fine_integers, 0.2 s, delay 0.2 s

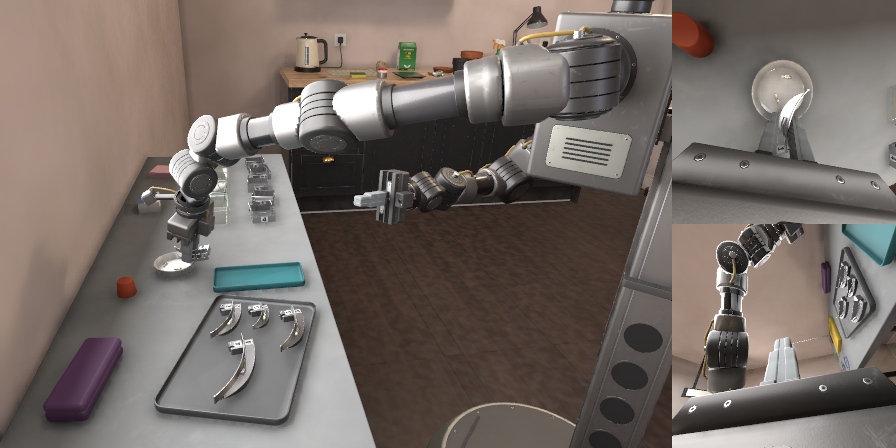R 424 246 182, 25 96 13, -7 16 -99, 0. L 730 443 45, 28 -9 -96, 32 -93 18, 15. Camera -44 1054 553, 50 -76 -41, -83 -56 3
42404,24566,18184,-14131,2609,-1274,0,73039,44260,4454,29334,5224,3963,1464

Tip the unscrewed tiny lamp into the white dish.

42372,24579,18210,-14133,2605,-1278,0,69217,45959,7365,29253,7780,3895,0
